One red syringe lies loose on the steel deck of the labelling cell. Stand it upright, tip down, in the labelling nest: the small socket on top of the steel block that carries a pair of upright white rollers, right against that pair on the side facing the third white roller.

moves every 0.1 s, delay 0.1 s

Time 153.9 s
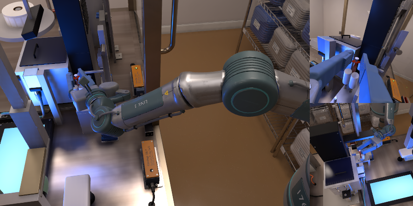C547 R438655419450507586586504550022e552602349

R502499499
R502499499
hold
R502499499
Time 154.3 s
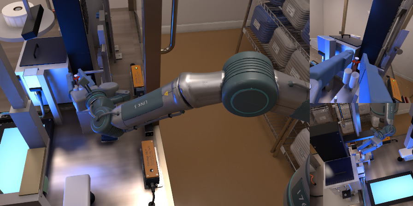C547 R438656419450507586586505550022e552602349

R502499499
hold
R501499499
hold
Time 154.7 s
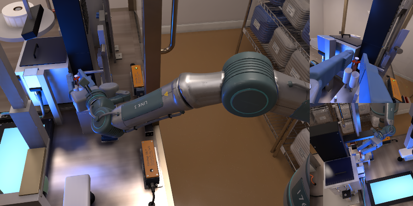C547 R438656419450507586586505550022e551603349

R502500499
hold
R502499499
R501499499
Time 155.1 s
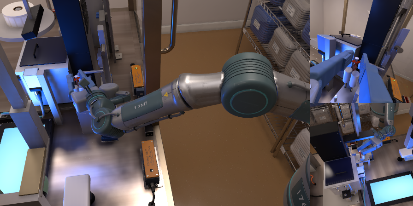C547 R438656419450507586586505550022e551603349

hold
R502500499
hold
hold
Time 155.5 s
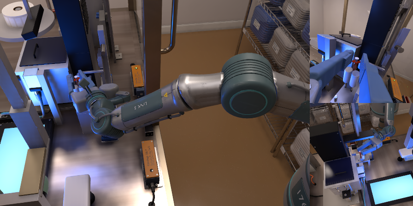C547 R438657419450507586586505550022e551603350

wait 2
R502499499501500501500
hold
R502500499
R502500499
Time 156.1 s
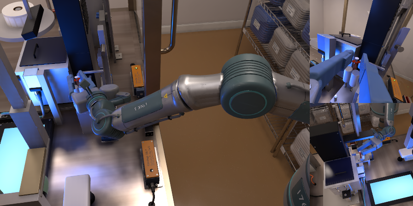C547 R438657419449505586586505550022e551604350

R502500499501500500500
R502500499
R502501499
R502501499
